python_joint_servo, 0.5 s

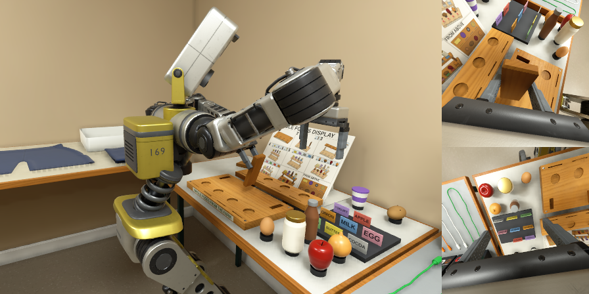R joints 6 114 17 117 -57 98 -148, 303 -354 284, 0 0 -100, 0 100 0, 110. L joints 99 35 -100 129 -102 43 23, 337 -40 149, 14 -64 -76, -97 -23 0, 55. Torso joints 337. Base. Camera -331 -823 462, 53 81 -24, 84 -54 3
right.servo_j([0.112, 1.996, 0.302, 2.050, -0.998, 1.716, -2.578])
right.gripper.move(0.110)
left.servo_j([1.730, 0.619, -1.744, 2.254, -1.782, 0.749, 0.407])
left.gripper.move(0.055)
torso.move(0.337)
base.move(0.000, 0.000, 0.000)

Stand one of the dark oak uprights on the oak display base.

right.servo_j([0.113, 1.990, 0.296, 2.056, -1.004, 1.713, -2.575])
left.servo_j([1.534, 0.422, -1.727, 2.035, -1.815, 0.429, 0.166])
left.gripper.move(0.045)
torso.move(0.340)
